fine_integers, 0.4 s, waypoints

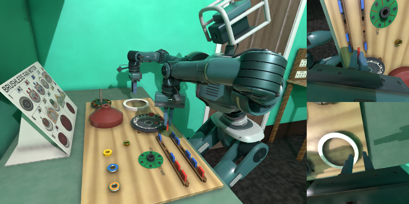R 387 -336 78, -1 1 -100, -1 -100 -1, 28. L 349 107 94, 0 0 -100, 93 -36 0, 6. Base. Camera 611 671 431, -31 -87 -38, -95 31 5
38702,-33639,7792,-31362,124,86,2848,34912,10705,9422,-25875,-17755,-58,593,0,0,0

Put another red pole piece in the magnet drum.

38706,-33644,7788,-31350,124,85,2848,40278,-4858,8353,-29470,-11039,-138,0,-15,-4,1
